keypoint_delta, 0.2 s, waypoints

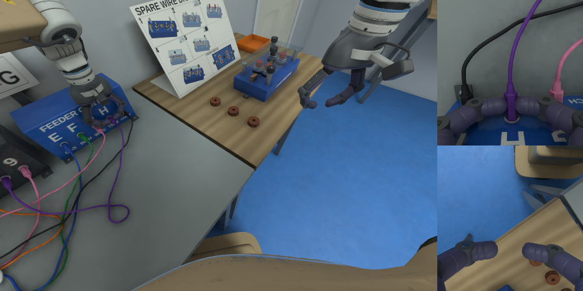R 220 240 284, -1 100 0, -98 -1 -18, 23, tips 0 -20 130, 0 19 131. L -332 374 373, 0 100 0, -63 0 -77, 7, tips 0 13 130, 0 -11 131. Base. Camera 415, 0 80 60, 100 0 0

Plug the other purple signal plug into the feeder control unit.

R500500500504500502495500500t500500500i500500500 L503490498494499491506499507t500506500i500494500 B500500500
